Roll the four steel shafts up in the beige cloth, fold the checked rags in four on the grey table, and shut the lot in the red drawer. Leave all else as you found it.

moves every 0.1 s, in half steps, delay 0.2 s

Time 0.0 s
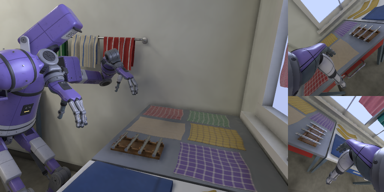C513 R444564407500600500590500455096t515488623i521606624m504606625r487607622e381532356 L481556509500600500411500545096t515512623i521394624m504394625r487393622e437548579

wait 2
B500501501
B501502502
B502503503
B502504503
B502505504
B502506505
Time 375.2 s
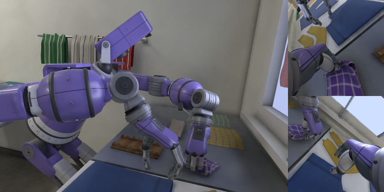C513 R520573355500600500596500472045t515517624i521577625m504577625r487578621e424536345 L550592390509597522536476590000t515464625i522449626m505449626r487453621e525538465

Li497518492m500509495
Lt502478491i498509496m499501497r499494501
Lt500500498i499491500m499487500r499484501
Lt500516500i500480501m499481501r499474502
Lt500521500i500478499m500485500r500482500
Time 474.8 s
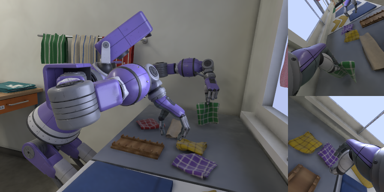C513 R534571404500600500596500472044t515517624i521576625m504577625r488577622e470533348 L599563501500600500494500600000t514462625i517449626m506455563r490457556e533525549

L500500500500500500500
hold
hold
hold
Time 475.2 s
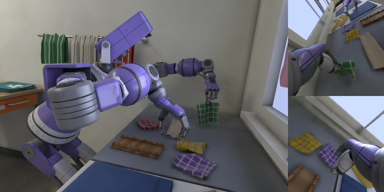C513 R534571404500600500596500472044t515517624i521576625m504577625r488577622e470533348 L600563502500600500494500600000t514462625i517449626m506455563r490457556e533525549

hold
hold
hold
hold
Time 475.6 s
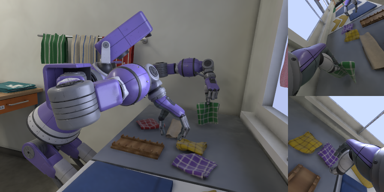C513 R534571404500600500596500472044t515517624i521576625m504577625r488577622e470533348 L600563502500600500494500600000t514462625i517449626m506455563r490457556e533525549

hold
hold
hold
hold
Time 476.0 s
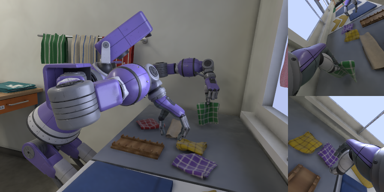C513 R534571404500600500596500472044t515517624i521576625m504577625r488577622e470533348 L600563502500600500494500600000t514462625i517448626m506455563r490457556e533525549

hold
hold
hold
hold
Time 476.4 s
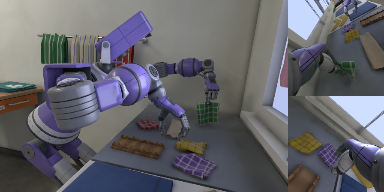C513 R534571404500600500596500472044t515517624i521576625m504577625r488577622e470533348 L600563502500600500494500600000t514462625i517448626m506455563r490457556e533525549

hold
hold
hold
hold
hold
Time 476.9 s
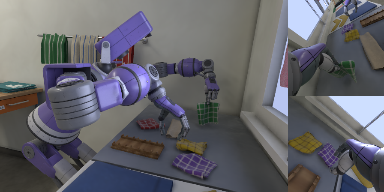C513 R534571404500600500596500472044t515517624i521576625m504577625r488577622e470533348 L600563502500600500494500600000t514462625i517448626m506455563r490457556e533525549

hold
L500502497
L499504496
L497510492
L496516487
L494522483503500500500
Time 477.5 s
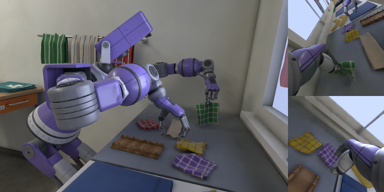C513 R534571404500600500596500472044t515517624i521576625m504577625r488577622e470533348 L599564501500600500494500600000t514462625i517448626m506455563r490457556e533526549

L493526479
L491528475503500500500
L490530473503500500500e500500500
L490530470503500500500e504500496
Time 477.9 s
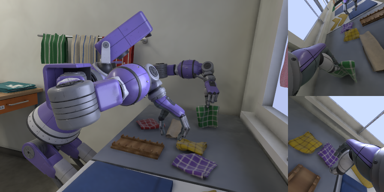C513 R534571404500600500596500472044t515517624i521576625m504577625r488577622e470533348 L598568497500600501494499600000t514462625i517448626m506455563r490457556e533528550

L490528470503500500500
L490530470504500501500
L490526468
L488526466503500500500
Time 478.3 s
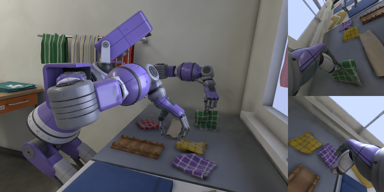C513 R534571404500600500596500472044t515517624i521576625m504577625r488577622e470533348 L596574491500600504494496600000t514462625i517448626m506455563r490457556e534528549

L487524465504500499500
L488522466504500499500
L489522465504500501500
L489522465504500501500
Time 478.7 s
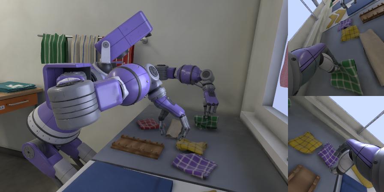C513 R534571404500600500596500472044t515517624i521576625m504577625r488577622e470533348 L593579485500600507494493600000t514462625i517448626m506455563r490457556e535530547

L489522465506500500500
L488522463506500500500e508496480
L485520463506500500500e507490479
L487518462506500500500e509496476
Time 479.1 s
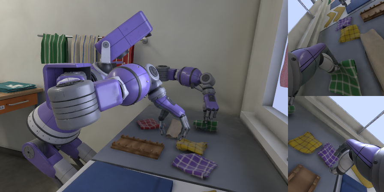C513 R534571404500600500596500472044t515517624i521576625m504577625r488577622e470533348 L591584478499599511494489599000t514462625i517448626m506455563r490457556e537530543

L487514462508500500500
L485520461510500501500
L488510461508500500500
L488516463508500500500
